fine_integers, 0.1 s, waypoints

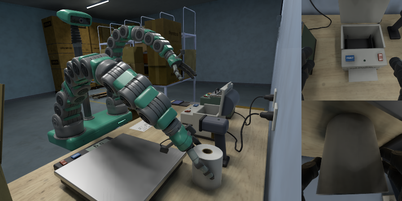R 891 -279 63, 58 28 -77, -44 90 0, 88, tips 0 -54 146, 12 51 147, -12 51 147. L 679 128 276, 69 -10 -72, -14 -99 0, 122, tips 0 70 145, 12 -69 147, -12 -69 147. Camera 1009 -758 398, -53 81 -25, 85 53 -5
89105,-27928,6343,-5599,23890,2023,8803,0,-5387,14577,1151,5127,14687,-1152,5127,14687,67922,12840,27643,28583,-1976,11553,12209,0,7022,14529,1152,-6897,14658,-1151,-6897,14658

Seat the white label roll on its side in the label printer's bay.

89044,-27976,6399,-5579,23959,2010,6615,0,-2039,14122,1151,2446,14428,-1151,2445,14428,67877,12926,27547,28652,-2000,11498,12178,0,7009,14501,1152,-6935,14646,-1151,-6935,14646
